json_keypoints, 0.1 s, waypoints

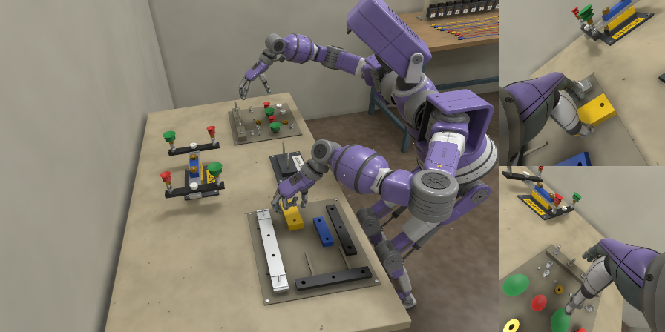R 549 -420 151, 0 0 -100, 98 18 0, 96, tips 15 -12 123, 21 106 124, 4 106 125, -13 107 122. L 540 196 50, 0 0 -100, -100 -4 0, 60, tips 15 -9 124, 24 -84 125, 6 -84 125, -10 -40 66. Base. Camera 706 982 825, -5 -80 -60, -99 13 -9
{"right": {"points": [548.5, -420.6, 271.1, 491.6, -430.6, 150.9, 605.8, -410.0, 151.2], "thumb": [14.9, -12.1, 123.1], "index": [21.1, 105.7, 124.2], "middle": [3.9, 106.3, 125.3], "ring": [-12.6, 106.7, 121.6]}, "left": {"points": [539.7, 196.7, 169.7, 499.6, 194.6, 49.7, 579.7, 197.9, 49.7], "thumb": [14.8, -9.1, 124.1], "index": [23.7, -84.2, 125.4], "middle": [6.3, -84.3, 125.2], "ring": [-10.0, -40.1, 66.3]}, "base": [0.0, 0.0, 0.000]}

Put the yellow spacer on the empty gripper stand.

{"right": {"points": [548.6, -420.7, 271.3, 491.7, -430.7, 151.2, 605.9, -410.1, 151.5]}, "left": {"points": [540.4, 196.8, 165.8, 499.6, 194.5, 46.1, 579.6, 198.0, 45.6], "thumb": [15.0, -9.7, 124.1], "index": [23.7, -84.0, 125.4], "middle": [6.2, -84.0, 125.2], "ring": [-10.0, -40.1, 66.7]}, "base": [-0.3, -0.4, 0.000]}
